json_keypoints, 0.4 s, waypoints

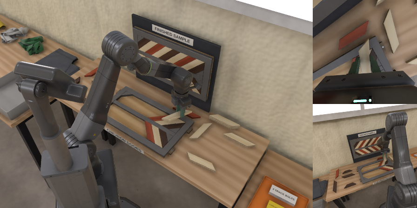R 258 -492 80, -1 -1 -100, -97 -26 1, 30. Base. Camera -690 -170 1124, 70 -15 -70, -21 -98 -1
{"arm": {"points": [258.3, -491.6, 199.9, 281.8, -485.8, 79.7, 233.4, -498.9, 80.1]}, "base": [0.0, 0.0, 0.000]}

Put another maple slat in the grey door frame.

{"arm": {"points": [311.9, -417.7, 194.8, 331.4, -418.2, 74.7, 291.3, -418.0, 74.8]}, "base": [-0.1, 0.1, 0.000]}
